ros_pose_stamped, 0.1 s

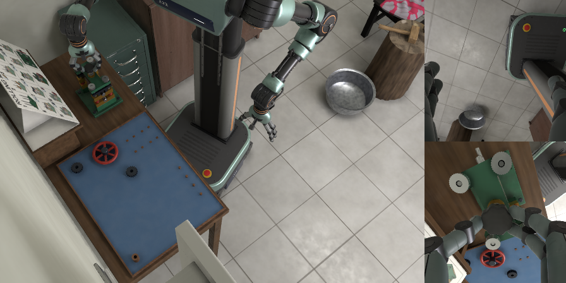R 303 -321 1010, 0 0 -100, -76 65 0, 28, tips 0 -22 145, 12 23 146, -12 21 146. L 92 310 836, 0 0 -100, 0 -100 0, 126, tips 0 75 145, 12 -74 147, -12 -74 147. Base. Camera 964 606 2446, -40 -23 -89, -53 85 2
right_pose: {position: {x: 0.3029, y: -0.3207, z: 1.0098}, orientation: {x: 0.418, y: -0.908, z: -0.001, w: 0.001}}
right_gripper: {position: 0.0277}
right_thumb: {thumb_x: 0.0000, thumb_y: -0.0223, thumb_z: 0.1446}
right_index: {index_x: 0.0115, index_y: 0.0235, index_z: 0.1465}
right_middle: {middle_x: -0.0115, middle_y: 0.0215, middle_z: 0.1462}
left_pose: {position: {x: 0.0916, y: 0.3100, z: 0.8357}, orientation: {x: -1.000, y: 0.000, z: 0.000, w: 0.000}}
left_gripper: {position: 0.1261}
left_thumb: {thumb_x: 0.0000, thumb_y: 0.0751, thumb_z: 0.1454}
left_index: {index_x: 0.0115, index_y: -0.0741, index_z: 0.1465}
left_middle: {middle_x: -0.0115, middle_y: -0.0741, middle_z: 0.1465}
base: {forward: 0.0000, left: 0.0000, turn_left: 0.000}

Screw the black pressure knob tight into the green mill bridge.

right_pose: {position: {x: 0.3023, y: -0.3203, z: 1.0092}, orientation: {x: 0.185, y: -0.983, z: -0.001, w: 0.001}}
right_gripper: {position: 0.0128}
right_thumb: {thumb_x: 0.0000, thumb_y: -0.0120, thumb_z: 0.1414}
right_index: {index_x: 0.0115, index_y: 0.0137, index_z: 0.1435}
right_middle: {middle_x: -0.0115, middle_y: 0.0138, middle_z: 0.1442}
left_pose: {position: {x: 0.0918, y: 0.3102, z: 0.8355}, orientation: {x: -1.000, y: 0.000, z: 0.001, w: 0.000}}
